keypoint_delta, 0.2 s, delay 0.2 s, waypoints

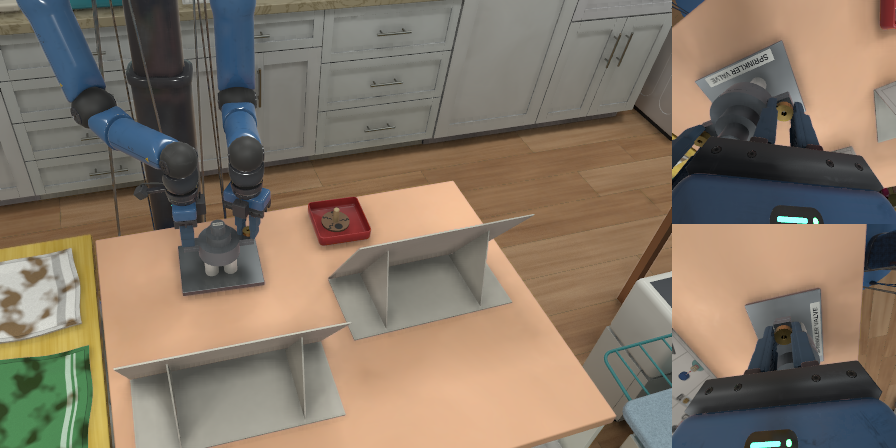R -259 1061 1033, 0 100 0, -21 0 98, 23. L -125 1061 1066, 0 100 0, 95 0 -31, 22. Base. Camera 2040, 5 69 72, 100 -8 0

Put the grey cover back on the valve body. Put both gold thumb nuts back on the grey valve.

R500502500479501527522501473 L499503500468500494534500505 B500500500
